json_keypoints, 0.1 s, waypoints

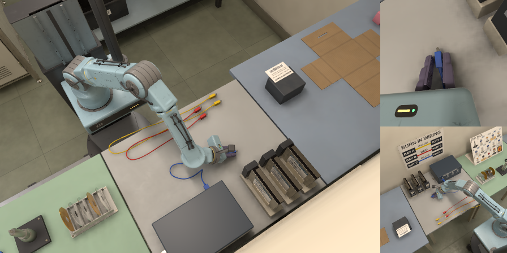R 650 346 876, 22 81 -55, 96 -26 0, 19. Base. Camera 944 3 1981, -40 22 -89, 54 84 -3
{"arm": {"points": [623.9, 249.0, 941.7, 631.4, 351.2, 876.3, 668.9, 341.0, 876.2]}, "base": [0.0, 0.0, 0.000]}

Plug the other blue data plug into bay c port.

{"arm": {"points": [621.0, 249.2, 942.4, 628.6, 351.4, 877.1, 666.1, 341.1, 877.0]}, "base": [0.0, -0.3, 0.000]}
